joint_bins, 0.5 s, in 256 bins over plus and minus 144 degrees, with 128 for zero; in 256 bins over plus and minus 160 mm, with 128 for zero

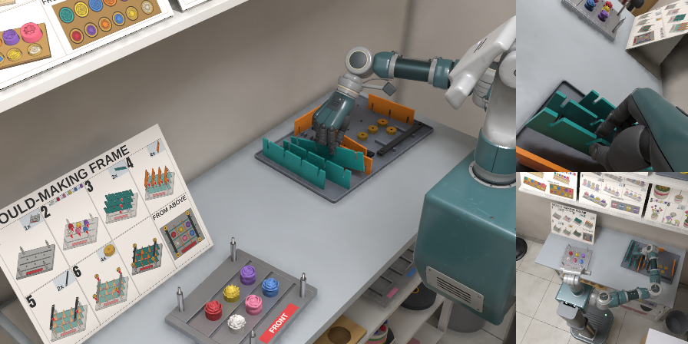R joints 78 61 -81 81 121 -75 -75, 538 -260 72, 0 3 -100, 2 100 3, 0, tips 15 37 124, 17 52 126, 6 44 69, -9 40 61, -21 40 55. Torso joints 668. Base. Camera -220 868 1034, 53 -59 -61, -75 -66 -1

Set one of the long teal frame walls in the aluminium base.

129 128 128 128 128 127 128 0 128 128 128 128 128 128 128 128 126 128 129 127 128 129 126 128 128 128 128
